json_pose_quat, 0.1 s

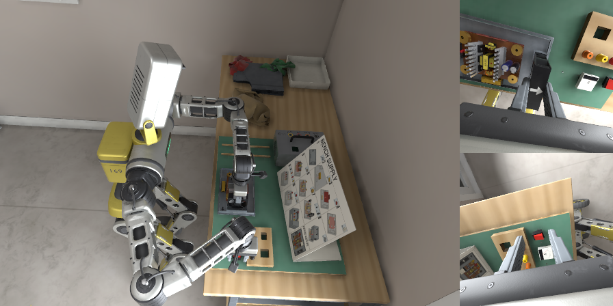R 380 -340 963, 0 0 -100, -100 1 0, 42. L 383 -87 943, 0 0 -100, 0 -100 0, 24. Base. Camera 310 -742 1988, 2 64 -76, 100 3 5
{"right": {"position": [0.380, -0.340, 0.963], "rotation": [0.000, -0.705, 0.709, -0.002], "gripper": 0.042}, "left": {"position": [0.383, -0.087, 0.943], "rotation": [0.001, -1.000, 0.002, 0.002], "gripper": 0.024}, "base": [0.000, 0.000, 0.000]}

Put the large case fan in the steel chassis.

{"left": {"position": [0.383, -0.087, 0.941], "gripper": 0.000}}
